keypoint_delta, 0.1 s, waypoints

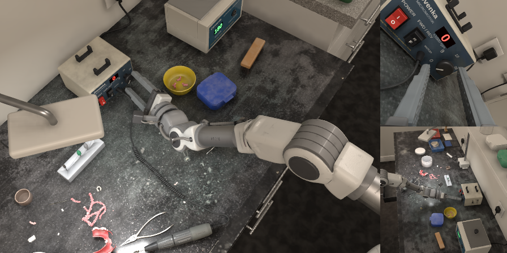R -171 871 648, -60 18 78, 41 -77 49, 40. Camera 921, -2 86 51, 100 2 0

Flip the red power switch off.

R501481483495504490501532498
